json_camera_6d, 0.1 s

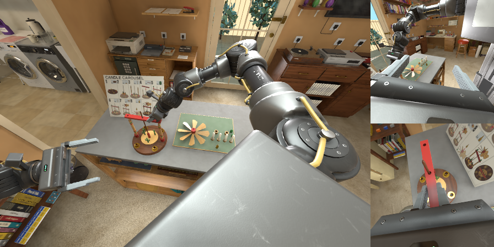R -189 -28 721, -63 40 66, 19 -75 64, 23. L -281 111 410, 95 -19 25, 28 89 -37, 110. Base. Head -39 50. Camera 753, 0 -64 -76
{"right": {"position": [-0.189, -0.028, 0.721], "rotation": [-0.751, -0.527, -0.398, 0.187, -0.748, 0.637], "gripper": 0.023}, "left": {"position": [-0.281, 0.111, 0.410], "rotation": [0.152, -0.422, -0.894, 0.276, 0.886, -0.372], "gripper": 0.110}, "base": [0.000, 0.000, 0.000], "head": [-0.689, 0.870]}

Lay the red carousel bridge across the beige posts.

{"right": {"position": [-0.189, -0.024, 0.726], "rotation": [-0.751, -0.527, -0.397, 0.188, -0.747, 0.637], "gripper": 0.014}, "left": {"position": [-0.281, 0.111, 0.410], "rotation": [0.152, -0.422, -0.894, 0.276, 0.886, -0.371], "gripper": 0.110}, "base": [0.000, 0.000, 0.000], "head": [-0.689, 0.870]}
